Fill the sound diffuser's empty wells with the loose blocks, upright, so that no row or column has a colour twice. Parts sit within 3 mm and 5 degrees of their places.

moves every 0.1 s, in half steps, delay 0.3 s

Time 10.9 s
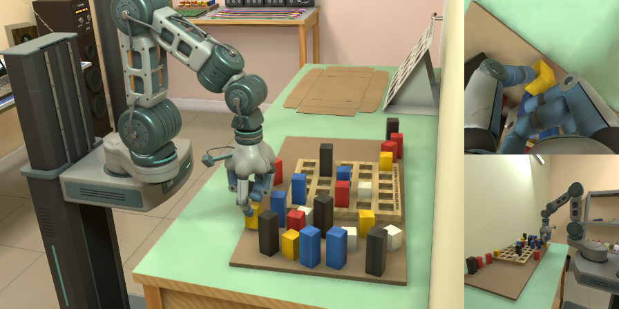C525 R497655510500600500537500593028t500476657i485500628m500523658r523500597e444550537

R544426514500496500500
R570452523501494502500
R588476528501492502500
R597488531500490500500
R595490532500490500500
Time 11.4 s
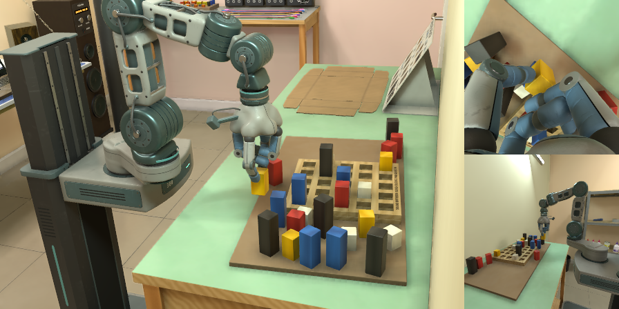C525 R505634513500600500535500594028t500476657i485500628m500523658r523500597e441550541

R595490532499490498500
R591496531499492498500
R572528524499494498500
R549564517500496500500
R526580509
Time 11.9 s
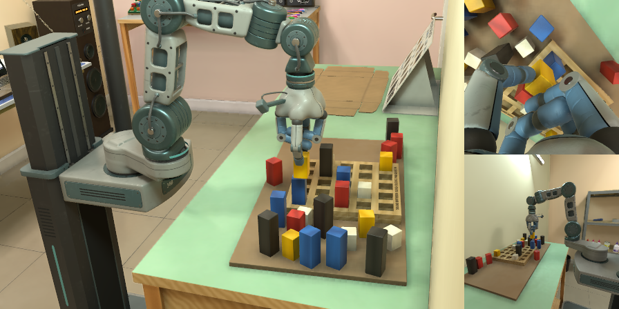C525 R528632520500600500527500596028t500476657i485500628m500523658r523500597e458551540

R509576503499498498500
R500558500
R498538499
hold
R498504501
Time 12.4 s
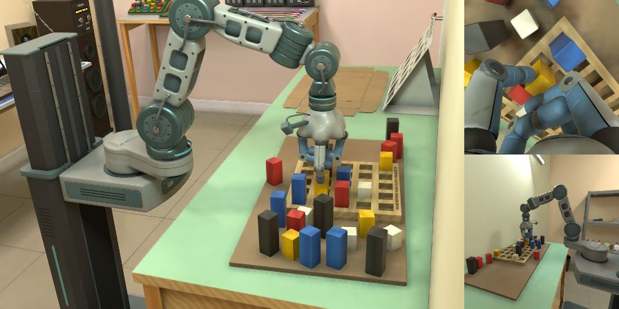C525 R537648524499600500524500597028t500476657i485500628m500523658r523500597e472555540

hold
R500500500
hold
R500504500502500499500
R498510501504502499500
R498512501506502498500
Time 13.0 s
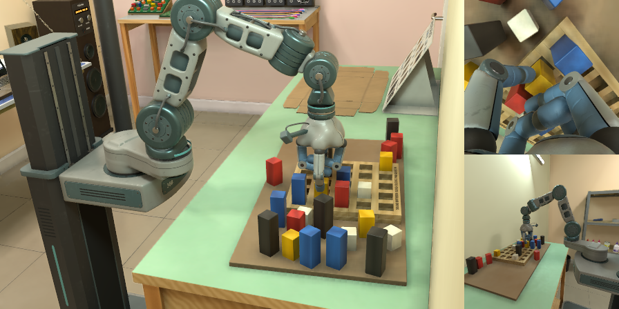C525 R537651523500600500524500597028t500476657i485500628m500523658r523500597e474556539

R498510501
R500510500
R500512500
R500512500
R498512501
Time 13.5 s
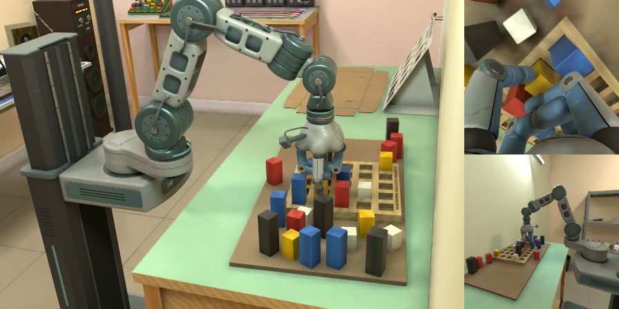C525 R537654524501600503525497597028t500476657i485500628m500522658r523500597e474556538

R501510502
hold
R500504500t500500501m500499500
hold
Rt500501502
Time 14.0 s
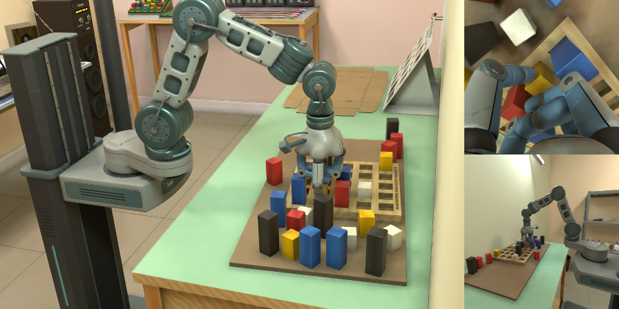C525 R537656524501600503525497597027t500476657i485500628m500522658r523500597e475556538

Rt500497501m500506500
Rt500496500m500507499
Rt500495498
Rt500498498i494500494m500503499
Rt500501499i493500493m500499500
Ri493500493m500498501
Rt500502500i493500493
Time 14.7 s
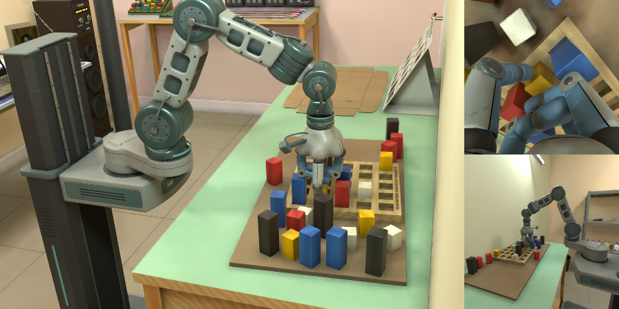C525 R537656524501600503525497597039t500471658i485500628m500529657r523500597e475557538

Ri493500493
Ri493500493m500499500
Ri493500492
Ri492500491
hold
Ri495500494
Rt500499501i498500498m500501500
R500492500498500501500i499500499
R501472496496500501500i499500498
R502452485496502501500
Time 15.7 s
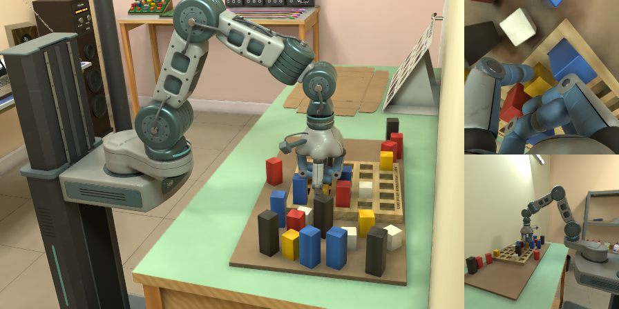C525 R537656524501600503525497597035t500473657i482500626m500527658r522500596e475557538

R500438458496508501500i498500497
R500438431498516501500
R501456412500520500500
R500480402500522500500
R500498396500522500500
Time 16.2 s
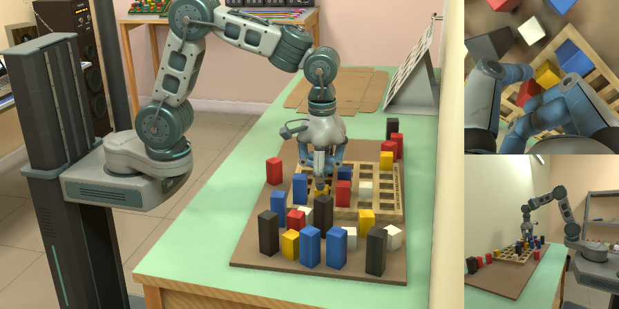C525 R537646518500600500528500596037t500472658i484500627m500528658r522500596e473555538

R500506396500524500500
R500510396500524500500
R501512399498522501500
R500512410498520499500
R500512425499516498500
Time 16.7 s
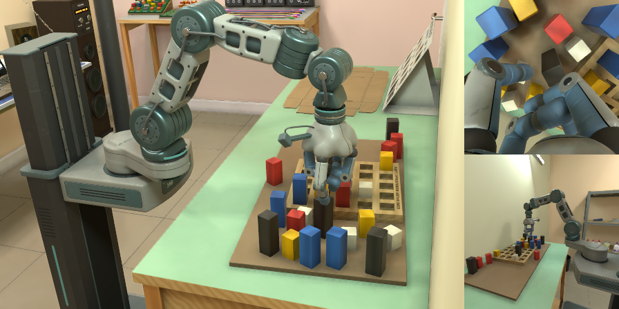C525 R537643489500600501549500587037t500472658i484500628m500528658r522500596e477561525

R499510448499512498500
R502508470
R501502489498502501500
hold
hold
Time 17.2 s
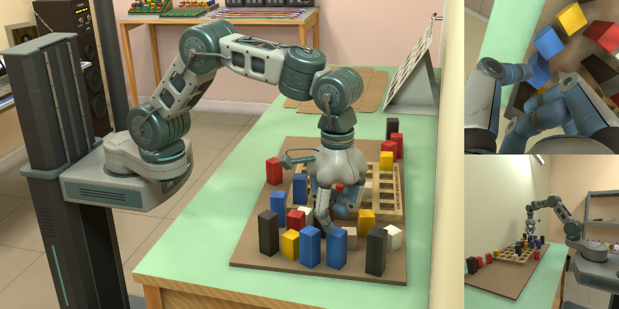C525 R537645472500600501560499580037t500472658i484500628m500528658r522500596e480567515

hold
hold
R500518500
R500532500
R500534500
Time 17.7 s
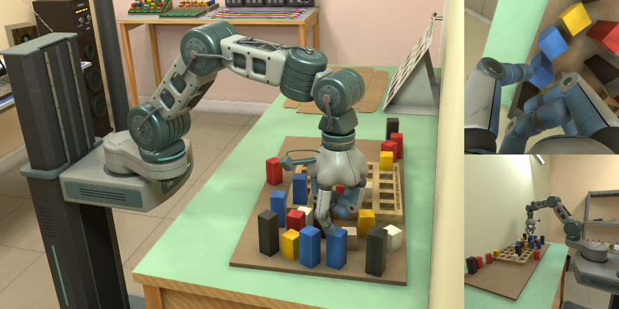C525 R537645471500600500560500580037t500472658i484500628m500528658r522500596e481568515

R501524502499498498500
R501514502
hold
hold
hold
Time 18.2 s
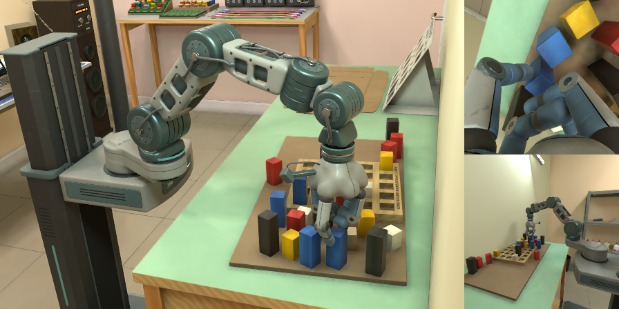C525 R537652472500600500560500580037t500472658i484500628m500528658r522500596e481569514

Rt500504500m500494500
hold
hold
hold
Rt500502499m500497499
Rt500503498m500496498
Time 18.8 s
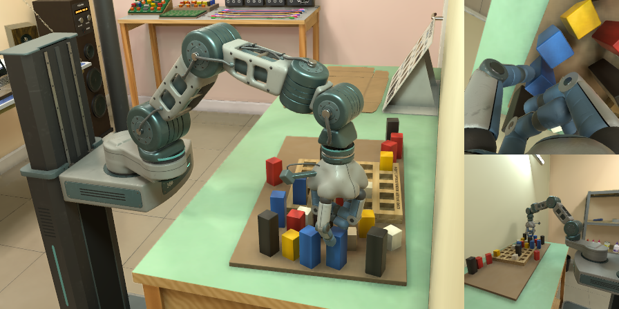C525 R537652472500600500560500580030t500475658i484500628m500524658r522500596e481569514

Rt500504498m500495497
Rt500504498m500494497
Rm500493497
Rt500504499m500492497
hold
hold
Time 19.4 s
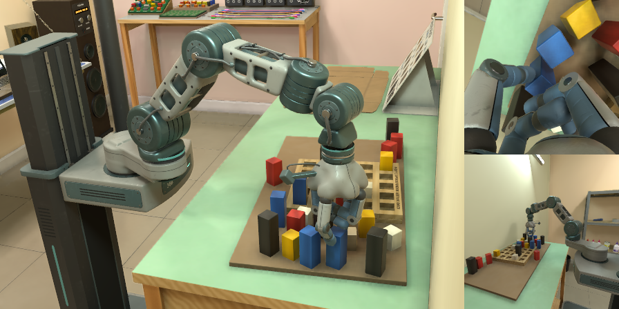C525 R537652472500600500560500580028t500476657i484500628m500523657r522500596e481569514

R501474502
R502448508
R509424524500498500500
R518414545501494502500
R526422567501492502500
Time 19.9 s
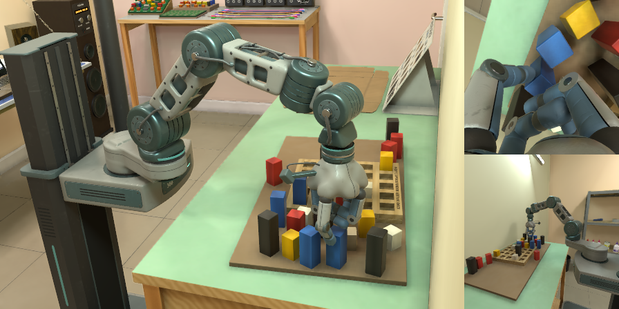C525 R537649472500600500560500580028t500475658i484500628m500522657r522500596e481568515

R534440584500490500500
R538458597500488500500
R539472601501488502500
R539484603501488502500
R541492602500488500500
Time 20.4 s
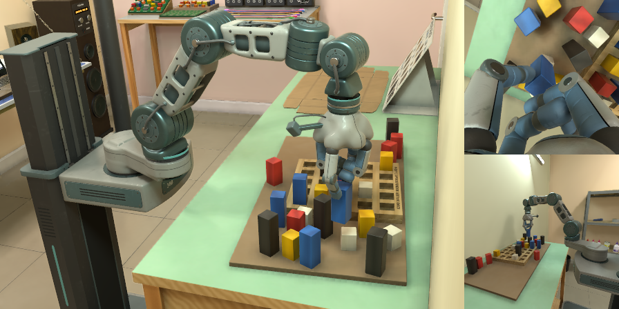C525 R543630487501600499554500584028t500475658i484500628m500522657r522500596e481563526

R540494605502486499500
R540494605502486499500
R540494605500488500500
R540494605500488500500
R540496605502488499500
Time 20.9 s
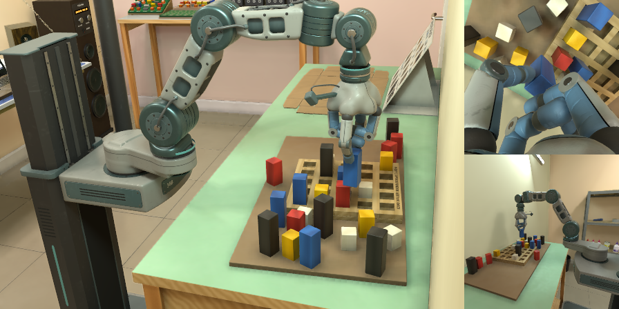C525 R553627512500600500545500589028t500475658i484500628m500522657r522500596e485561537

R541498602502488499500
R541506602500488500500
R541514602500486500500
R538532597500488500500
R533548588500490500500
